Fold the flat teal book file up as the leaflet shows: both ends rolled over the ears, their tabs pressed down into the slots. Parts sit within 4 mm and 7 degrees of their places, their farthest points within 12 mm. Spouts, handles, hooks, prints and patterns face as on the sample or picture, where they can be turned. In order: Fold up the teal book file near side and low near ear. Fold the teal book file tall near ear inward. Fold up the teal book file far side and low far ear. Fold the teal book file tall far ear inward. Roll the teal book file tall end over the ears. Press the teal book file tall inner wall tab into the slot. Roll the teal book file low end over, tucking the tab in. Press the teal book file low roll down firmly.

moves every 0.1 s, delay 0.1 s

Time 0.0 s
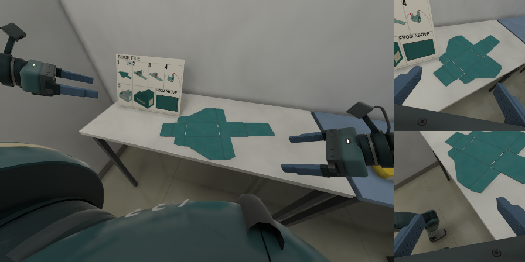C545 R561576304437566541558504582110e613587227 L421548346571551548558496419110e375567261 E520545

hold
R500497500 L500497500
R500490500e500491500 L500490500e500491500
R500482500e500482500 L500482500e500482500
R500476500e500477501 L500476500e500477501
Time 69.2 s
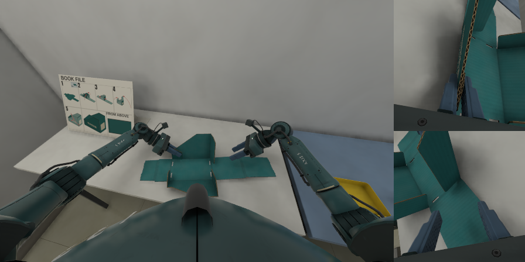C545 R541626335436577505543530585056e600597262 L479637343579558481500469405008e408588285 E500546

R525506497493514491500
R525506497493515491500
R524505496494515491500
R524505496494514492500
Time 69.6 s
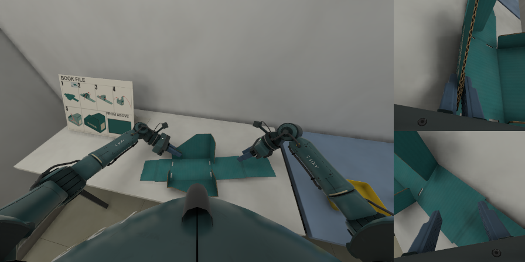C545 R552628333448585510564531571056e605594258 L479637343579558481500469405008e408588285 E500546

R524505497493514492500e505497495
R525506497493514491500
R524506497493514491500
R524506497493515491500
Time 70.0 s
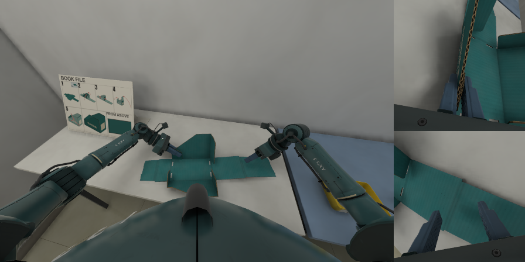C545 R562630332462592511580527553056e607593256 L479637343579558481500469405008e408588285 E500546

R524505497493515491500
R525505496494514491500
R524505496494514492500
R524506496493515492500
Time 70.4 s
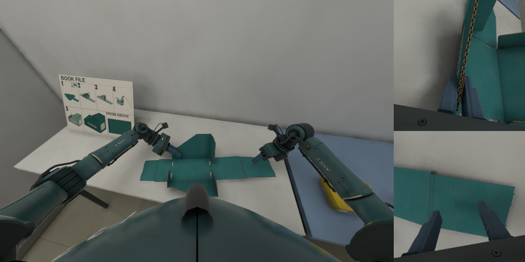C545 R572633330476597509592520532056e609591256 L479637343579558481500469405008e408588285 E500546

R524505497493515491500
R523505497494513491500
R521505497494512492500e499500503
R517504498495510494500
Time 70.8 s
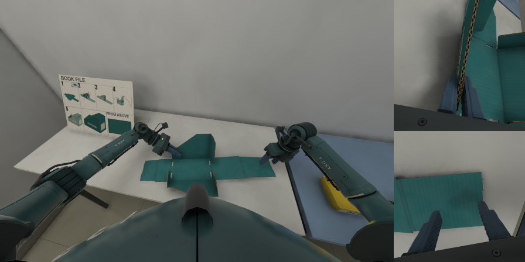C545 R582635329489599503599510511056e610590257 L479637343579558481500469405008e408588285 E500546

R510502499497506496500
R505501500499503498500
hold
hold
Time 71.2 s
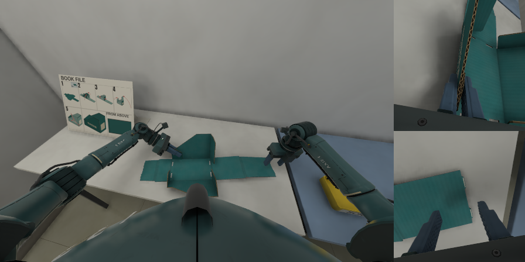C545 R586635329494600500600506502056e610589258 L479637343579558481500469405008e408588285 E500546

hold
R499503500
R498507501
R496513502500499500500
R496517504
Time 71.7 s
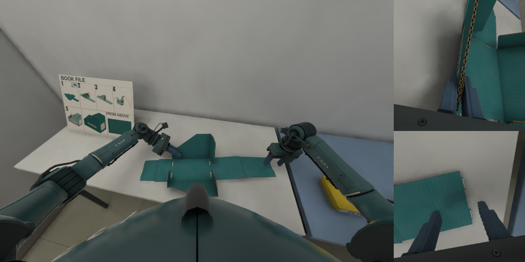C545 R586637329494600500600506502056e609590258 L479637343579558481500469405008e408588285 E500546

R497518503500499500500
R497515502
R498510501
R498507500
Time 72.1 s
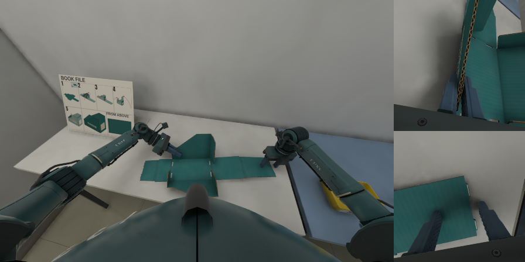C545 R584644330495600500600505503056e607592258 L479637343579558481500469405008e408588285 E500546

hold
hold
R496504500
R493502500
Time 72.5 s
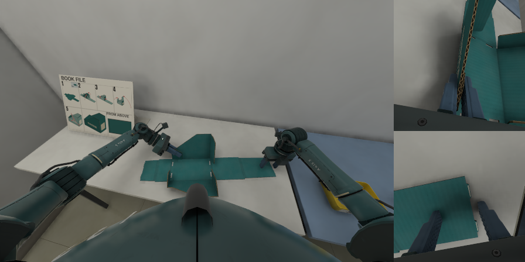C545 R585644330495600500600505503056e607592259 L479637343579558481500469405008e408588286 E500546

R490501500
R491501500
R493500500
hold
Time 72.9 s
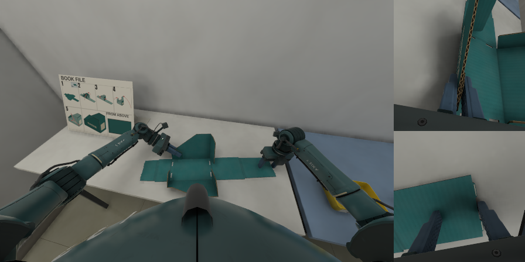C545 R582644330495600500600505503056e606592259 L479637343579558481500469405008e408588285 E500546

R496497500500500499500
R496494500500500497500
R495489500500500494500
R494485500500500493500
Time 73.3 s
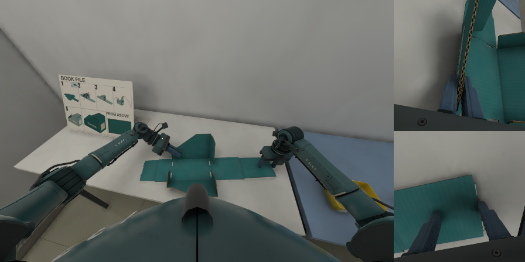C545 R582642330499600500600501503056e606592260 L479637343579558481500469405008e408587285 E500546

R491478500501499493500e505490511
R488474500501499494500e508485514
R484470500500500496500e508482517
R479469500500500499500e506481519
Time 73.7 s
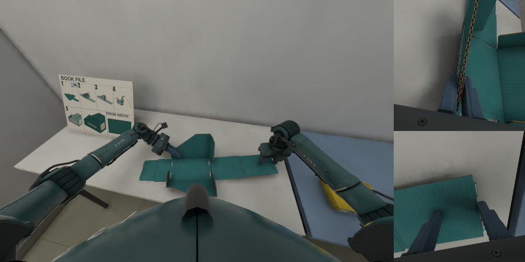C545 R580633330511599500599489503057e609586265 L478637343579558481500469405008e408587285 E500546

R475468500500499502500e506480519
R472469500500499505500e505481518
R467471499500499509500e503482517
R463474499500499511500e501484516
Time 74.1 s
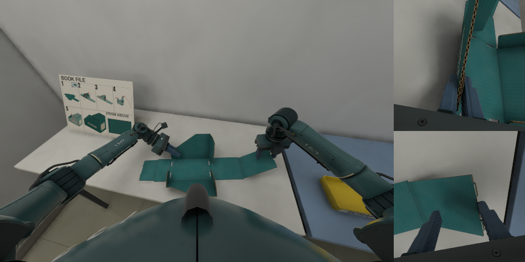C545 R571619330510600500599490503057e611578273 L478637343579558481500469405008e408587285 E500546

R459479499500499511500e498485517
R456485499500499509500e494487519
R456492499500499506500e490489521
R454498499e485490524
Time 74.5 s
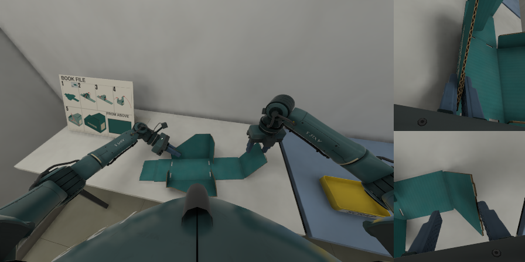C545 R555610329499600500600501503056e609572282 L478637343579558481500469405008e408587286 E500546

R455505499500500500500e480491527
R457512499500500496500e473496527
R460518499500500493500e468497528
R464522499500500491500e466493527
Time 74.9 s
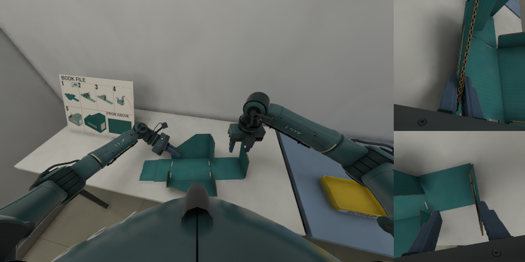C545 R537611329503600500600497503056e598569294 L479637343579558481500469405008e409588286 E500546

R470523499500500490500e467493524
R477522499500500491500e470494519
R485517500501500494500e479495512
R494510500501500497500e491495506
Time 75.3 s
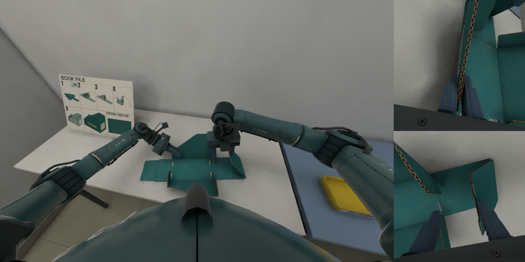C545 R525618328516599500599484504056e585566302 L479637343579558481500469405008e408587285 E500546

R504500500500500501500e506494500
R513492500499500505500
R525485501499500509500
R533482501500500511500
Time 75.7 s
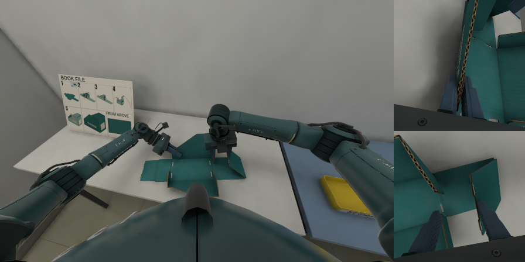C545 R526617328513599500599487504056e591563300 L479637342579558481500469405008e408587285 E500546

R540484502500500512500
R542489502499500511500
R543494502499500509500
R542498502500500507500
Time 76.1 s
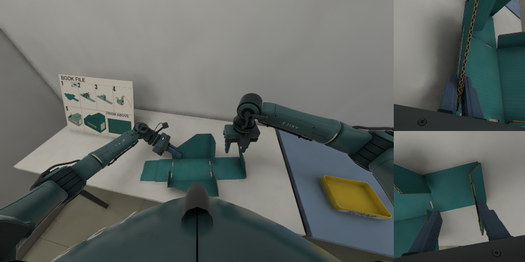C545 R542609329498600500600502504056e609559289 L479637343579558481500469405008e408587286 E500546

R531500501500500505500
R522501501500500504500
R524499501500500504500
R533497501500500504500
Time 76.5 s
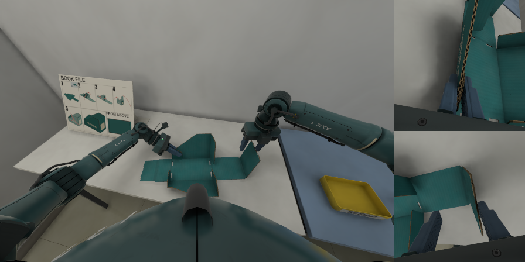C545 R554608329491600500600509504056e617557280 L479637342579558481500469405008e408587285 E500546

R539498501500500505500
R541501502500500506480
R541507502500500506500
R540513502500500505500
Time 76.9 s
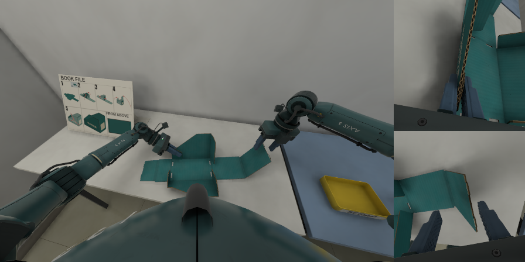C545 R570608329483599500599517503051e625553269 L479637342579558481500469405008e408587285 E500546

R535517501499500504500
R530519501499500504500
R522516501500500503500
R514511501
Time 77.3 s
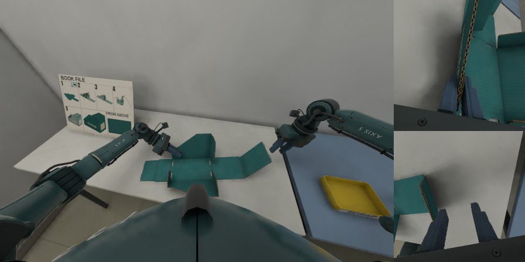C545 R584615330477597499597523503036e627553263 L479637342579558481500469405008e408587285 E500546

R507505500
R502502500500500500500
hold
hold
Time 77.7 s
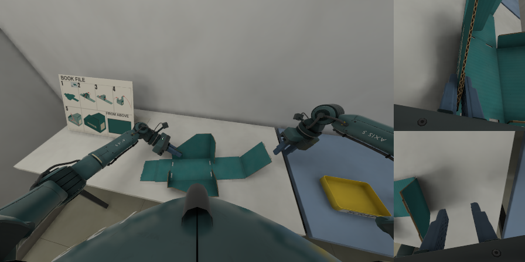C545 R586617330476597499597524503036e628553262 L479637342579558481500469405008e408587285 E500546

hold
R501508501
R503516501
R505529501
R506539502500499499500
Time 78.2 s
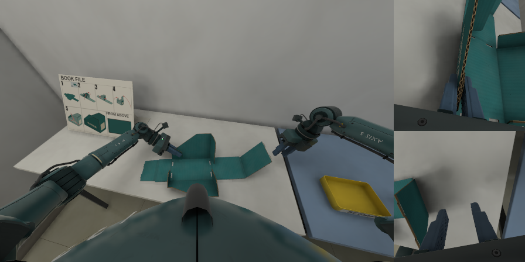C545 R587621330476597499597524503036e627555263 L479637342579558481500469405008e408587285 E500546

R502542501500499498500
R495538501
R482527501500500497500
R469517500500500495500
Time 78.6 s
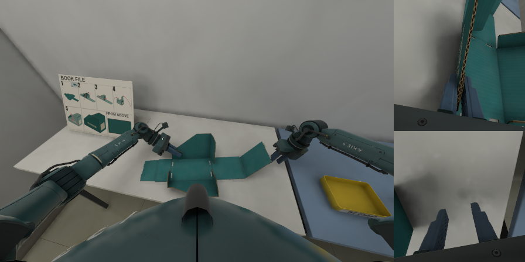C545 R587638330478598499597522504036e624561266 L479637342579558481500469405008e408587285 E500546

R459508500501500494500
R456506498501500495500
R459504499501500496500
R466502499500500497500
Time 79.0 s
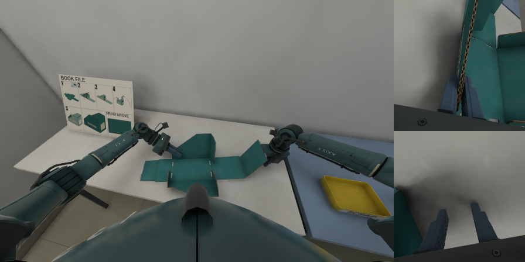C545 R570642330485599499599515505036e618567272 L479637342579558481500469405008e408587285 E500546

R475499499500500500500
R483495499500500503500
R490489499500500507500
R493484500499500511500
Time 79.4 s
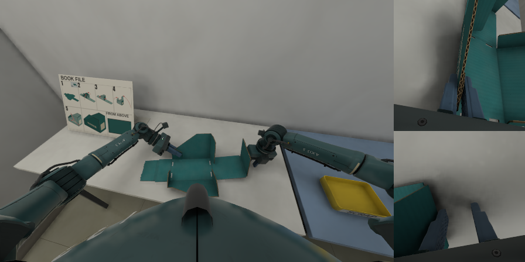C545 R561640330484599500599516504036e617568274 L479637342579558481500469405008e408587285 E500546

R491479499499500515500
R487476499499500517500
R482472499499500518500
R478471499499499519500
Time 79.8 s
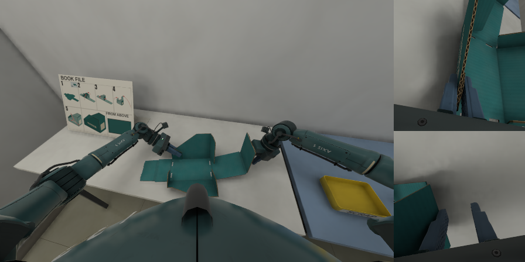C545 R557631329464593498593536503036e620565271 L479637342579558481500469405008e408587285 E500546

R474471499499499519500
R471473499499500519500
R468475499500500519500
R467476499500500517500
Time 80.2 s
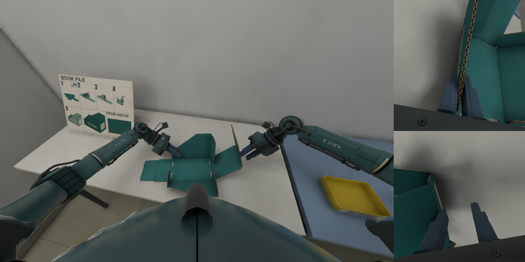C545 R546620329441580497580559503036e620566269 L479637342579558481500469405008e408587285 E500546

R465477498499500514500
R465478499499500510500
R463481499500500503500
R463485499501500497505 L501502500501500501500
